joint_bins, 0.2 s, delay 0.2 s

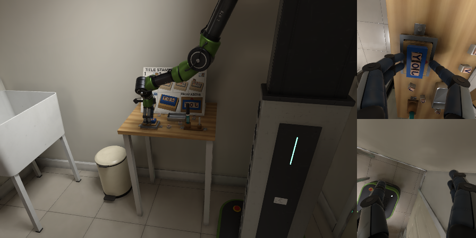R joints 8 7 85 33 -99 49, 547 -221 164, 34 0 -94, 47 -87 17, 126, tips 0 -75 146, 12 74 147, -12 74 147. L joints 85 17 52 40 -67 85, 181 679 46, -5 0 -100, 99 9 -5, 51, tips 0 36 145, 12 -32 146, -12 -33 147. Torso joints 816. Base. Camera -856 204 652, 84 25 -48, 26 -96 -3

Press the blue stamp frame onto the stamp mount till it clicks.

128 128 128 128 128 128 255 128 128 128 128 128 128 128 128 128 130 110 169 127 114 135 105 128 130 128 128 125 128 128 127 128 128 128 128 128
